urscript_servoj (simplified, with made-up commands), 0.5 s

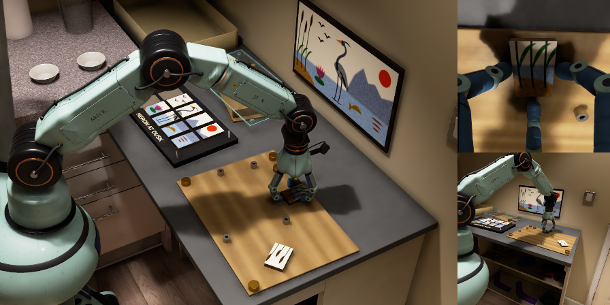R joints 13 42 78 2 54 100, 569 -131 27, -1 0 -100, -40 -92 1, 56, tips 0 -36 146, 31 18 146, -31 18 146. Torso joints 286. Base. Camera -23 -1192 1171, 28 71 -64, 93 -37 0
servoj([0.2199, 0.7248, 1.3551, 0.0281, 0.9452, 1.7460])
rq_move(155)
set_thumb([0.000, -0.036, 0.146])
set_index([0.031, 0.018, 0.146])
set_middle([-0.031, 0.018, 0.146])
set_torso([0.286])
set_base([0.000, 0.000, 0.0000])

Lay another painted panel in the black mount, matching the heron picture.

servoj([0.2196, 0.7287, 1.3571, 0.0286, 0.9380, 1.7459])
rq_move(193)
set_thumb([0.000, -0.025, 0.147])
set_index([0.022, 0.013, 0.146])
set_middle([-0.021, 0.012, 0.146])
